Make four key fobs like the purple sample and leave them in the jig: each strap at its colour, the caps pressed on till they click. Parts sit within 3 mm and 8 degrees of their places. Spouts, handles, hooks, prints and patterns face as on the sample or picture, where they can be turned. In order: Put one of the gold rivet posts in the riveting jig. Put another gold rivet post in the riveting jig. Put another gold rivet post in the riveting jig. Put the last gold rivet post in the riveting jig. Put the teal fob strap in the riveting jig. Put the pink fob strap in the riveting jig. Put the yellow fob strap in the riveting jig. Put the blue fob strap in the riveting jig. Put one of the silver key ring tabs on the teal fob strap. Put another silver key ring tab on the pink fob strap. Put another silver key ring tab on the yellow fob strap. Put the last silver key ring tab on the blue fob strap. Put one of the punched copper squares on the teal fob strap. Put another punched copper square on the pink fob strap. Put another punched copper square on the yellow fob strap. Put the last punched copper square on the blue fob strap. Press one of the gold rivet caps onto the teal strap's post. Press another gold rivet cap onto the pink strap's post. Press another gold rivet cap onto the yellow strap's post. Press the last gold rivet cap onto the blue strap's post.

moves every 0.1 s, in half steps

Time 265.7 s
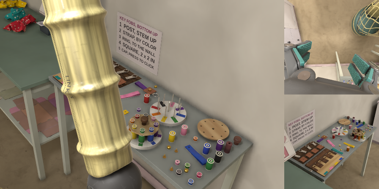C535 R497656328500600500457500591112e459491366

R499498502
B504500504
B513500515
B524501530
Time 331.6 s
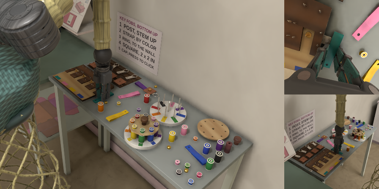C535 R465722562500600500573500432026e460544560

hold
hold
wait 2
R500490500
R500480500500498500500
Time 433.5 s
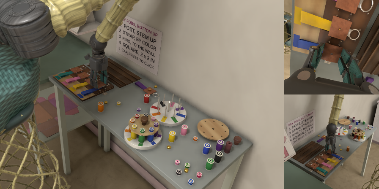C535 R458715582500600500572500569053e510558540

hold
hold
hold
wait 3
R500500500
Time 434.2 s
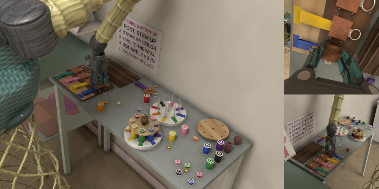C535 R458716582500600500572500569053e510558540

R501504498
R501508498
R500510500
R500508500
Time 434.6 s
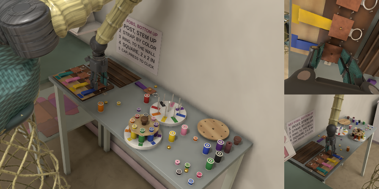C535 R458718582500600500572500569053e510559540

R500508500
R500506500
hold
hold
R500500500500500500507
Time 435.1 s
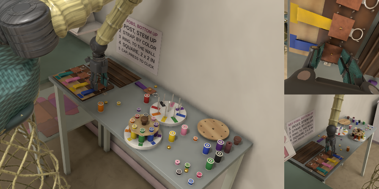C535 R458719582500600500572500569053e510560541

hold
hold
hold
hold
hold
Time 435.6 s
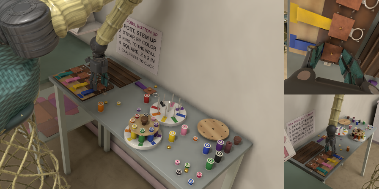C535 R458719582500600500572500569060e510560541

R498490499
R500480497500498500494
R508468486500490500500
R518464469500478500489
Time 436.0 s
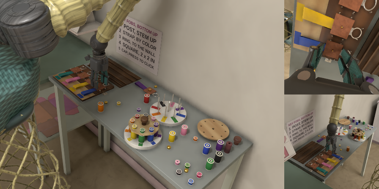C535 R459715581500600500570500572054e511557539

R534470440500468500500
R544482416500462500493e532460459
R551494406500460500500e532466459
R550502408499462502496
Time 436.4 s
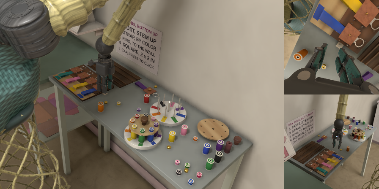C535 R469711563500600501545499589033e517549531

R541508423497466500500
R532512439498472499500
R517516466498482499500
R508518486498490499500
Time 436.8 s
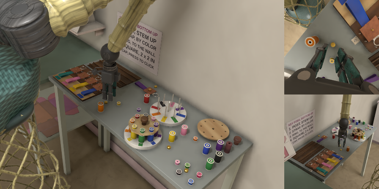C535 R475713552500600500529500596031e522548525

R500512497
hold
hold
hold
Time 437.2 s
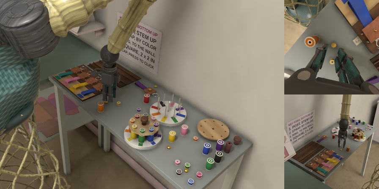C535 R475715551500600500528500596031e522549526

hold
hold
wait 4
R500508500
R502518501
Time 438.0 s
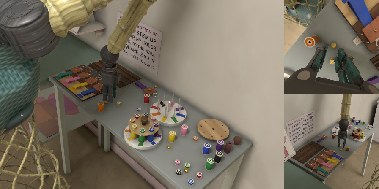C535 R475715551500600500528500596031e522550526

R502528501
R502532501
R500528500
R498518499
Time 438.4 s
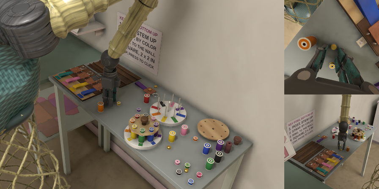C535 R475721552500600500528500596031e522556528

R498508499
hold
hold
R499500502500500500479
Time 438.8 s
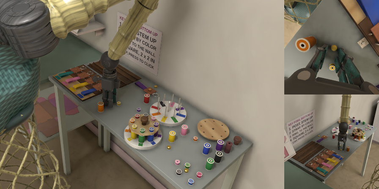C535 R475722551500600500528500596031e523557528

hold
R500500500
hold
hold
hold
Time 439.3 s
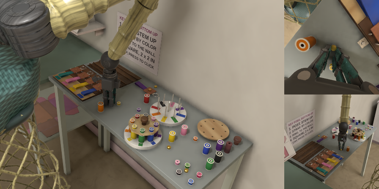C535 R475723552500600500528500596015e523557528

R500488500
R499476502500498500500
R492458511500490500500
R482444524500480500500
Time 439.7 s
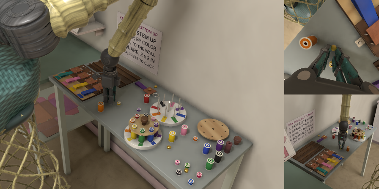C535 R475718552500600500525500597015e521552528

R465444551500470500500e436436533
R448452578500464500500e421452547
R437466597500460500500e428476549
R431478605500460500500
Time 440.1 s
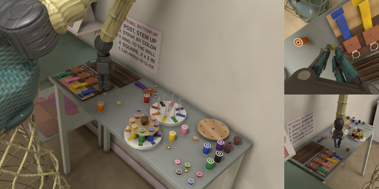C535 R466708564500600500504500600015e506541537

R431490605499462502500
R431494608500462503500
R431498608502464501500
R430500607503464500500e461546541
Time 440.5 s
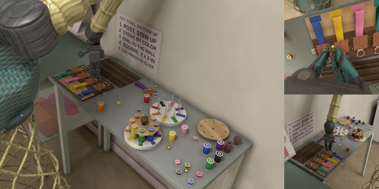C535 R450706590500600499472501596015e500549544

R428504606503464500500e458550541
R428506606502464501500e459558539
R433510602502464501500
R439514597502464501500
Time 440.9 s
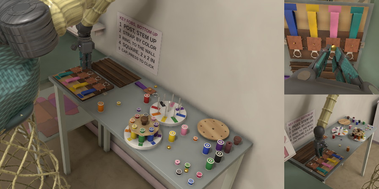C535 R435707613500600499448501585015e491562553

R447520580503468500500
R458524561503474500500
R478524534503482500500
R493522513
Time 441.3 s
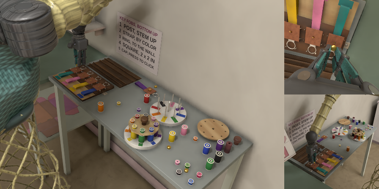C535 R425711626500600499432501573015e485574558

R500514503e493504503
R500506500500498500500
hold
hold
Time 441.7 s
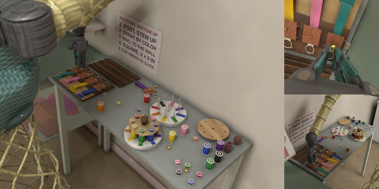C535 R425713627500600500431500572015e484575559

hold
hold
hold
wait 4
R500500497
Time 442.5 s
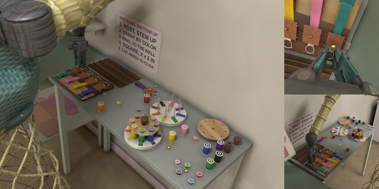C535 R426713627500600500431500572015e484575559

R498502496
R496504495
R494506495
R494508495
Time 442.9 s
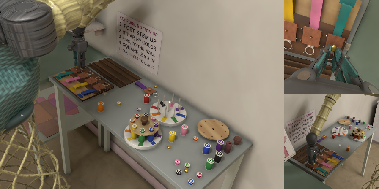C535 R425714626500600500431500572015e483575559

R495508494
R496506495
R497508498
R498508499
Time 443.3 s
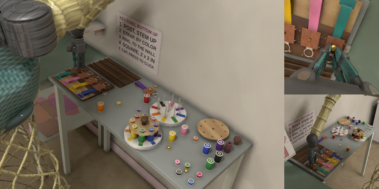C535 R424716625500600500431500572015e483576559

R500508500
R502506501
hold
hold
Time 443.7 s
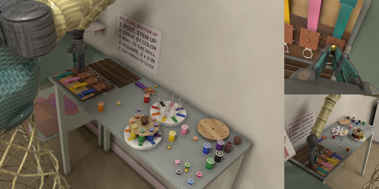C535 R424717625500600500431500572015e483578559

hold
R500506500
R500512500
R500516500
R500522500
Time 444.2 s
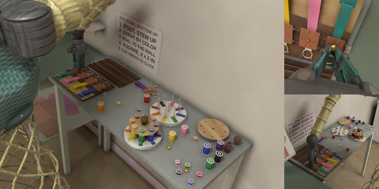C535 R424717625499600499431500572015e483578559

hold
hold
R500526497
R500528497
R500532497
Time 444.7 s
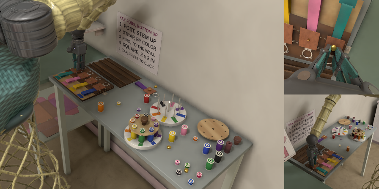C535 R424717625499600499431500572015e483579559

R501534498
R501536498
hold
hold
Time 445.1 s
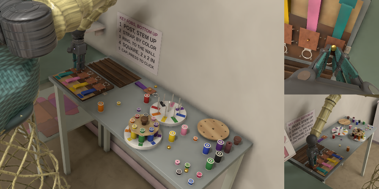C535 R424717625498600499431500572015e484580559

hold
R501524498
R501516498
R501508498
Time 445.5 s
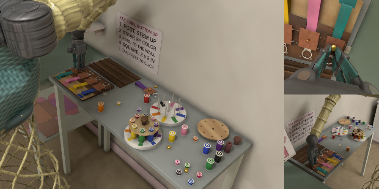C535 R424717625499600499431500572015e484579559

R501500498502500497510
R501500498502500497509
R500500500501500498500
hold
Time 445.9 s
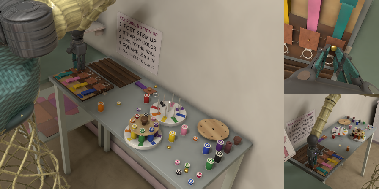C535 R424717625500600500431500572024e483578559

hold
R500496500
R500492500
R500488500
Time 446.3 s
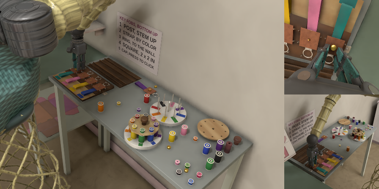C535 R424716625500600500431500572025e483577559

R498490499
R500494500
Re497494500
R500500500
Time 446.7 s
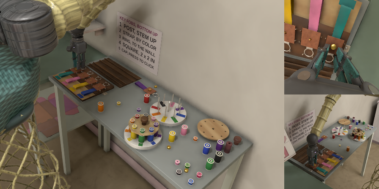C535 R424715625500600500431500572025e483576559

hold
R498500499
R500490500
R504480498500502500500
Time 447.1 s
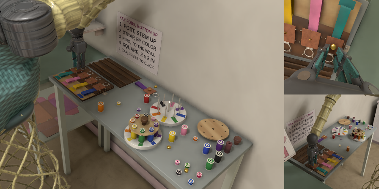C535 R424715625500600500431500572025e483575559

R519468494500512500500
R543462489502524501500
R576466481503536502500
R600476471503542502500e564454460
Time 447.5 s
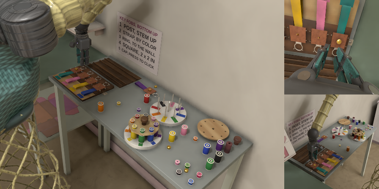C535 R433707623499600502444498583025e490567555

R615484467503544502500e563456457
R618490467503544502500e567464452
R621494467503544502500e565470451
R624494466504544501500
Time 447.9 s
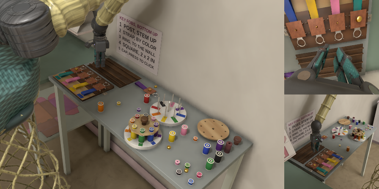C535 R458705616498600505474495596025e504559544

R622498465503544500500
R621498467503542500500
R621500467503542500500e549482454
R621502467504542498500
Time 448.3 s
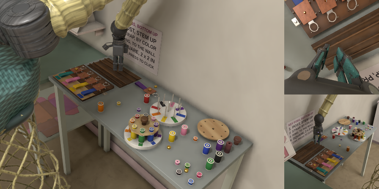C535 R485704608500600508505492600025e516554534

R621502467504542498500
R621502467504544498500
R621506467504544498500e534490460
R618510467504544498500
